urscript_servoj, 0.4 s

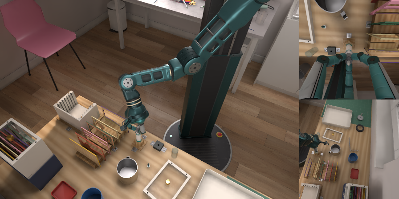R joints 74 32 57 39 -97 82, 275 -423 138, -1 0 -100, -89 -45 1, 16, tips 0 -17 151, 13 8 151, -14 8 152. Torso joints 821. Base. Camera 815 -384 959, -65 2 -76, 3 100 0
servoj([1.2844, 0.5663, 0.9999, 0.6824, -1.6855, 1.4318])
rq_move(228)
set_thumb([0.000, -0.017, 0.151])
set_index([0.013, 0.008, 0.151])
set_middle([-0.014, 0.008, 0.152])
set_torso([0.821])
set_base([0.000, 0.000, 0.0000])

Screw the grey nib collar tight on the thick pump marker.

servoj([1.2507, 0.3538, 1.3574, 0.5241, -1.2488, 2.2598])
rq_move(253)
set_thumb([0.000, 0.000, 0.143])
set_index([-0.007, -0.004, 0.138])
set_middle([0.007, -0.004, 0.138])
set_base([0.000, 0.000, -0.0001])
